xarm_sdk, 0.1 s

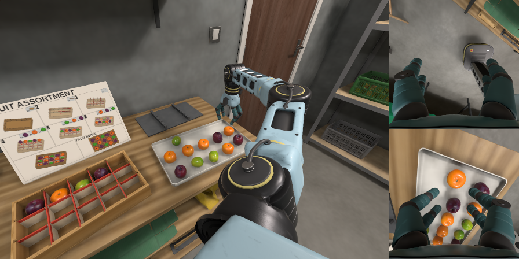R 257 -738 111, 0 1 -100, -97 24 0, 52, tips 19 -34 131, 19 34 131, -19 34 131, -19 -34 131. L 320 383 297, 0 0 -100, 0 -100 0, 112, tips 19 66 131, 19 -66 131, -19 -66 131, -19 66 131. Base. Head -62 38. Camera 91 -78 557, 37 -70 -61, -89 -46 0
right.set_servo_cartesian([256.6, -737.6, 111.5, 180.0, 0.5, -103.6])
right.set_gripper_position(393)
right.move_thumb(18.7, -34.2, 131.2)
right.move_index(18.6, 33.6, 130.8)
right.move_middle(-18.6, 33.6, 131.2)
right.move_ring(-18.6, -34.0, 131.2)
left.set_servo_cartesian([320.5, 383.3, 297.1, 179.9, 0.1, 0.0])
left.set_gripper_position(850)
left.move_thumb(18.6, 66.1, 131.0)
left.move_index(18.6, -66.1, 131.1)
left.move_middle(-18.6, -66.1, 131.1)
left.move_ring(-18.6, 66.1, 131.0)
base.move(0.0, 0.0, 0.0)
head.move(-62.4, 37.8)

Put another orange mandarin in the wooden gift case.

right.set_servo_cartesian([244.7, -755.5, 95.3, 180.0, -0.2, -104.8])
right.move_thumb(18.7, -34.4, 131.2)
right.move_index(18.6, 33.9, 130.8)
right.move_middle(-18.6, 34.5, 131.1)
right.move_ring(-18.6, -33.8, 131.4)
left.set_servo_cartesian([320.5, 383.4, 297.0, 179.9, 0.1, 0.0])
head.move(-62.2, 37.8)
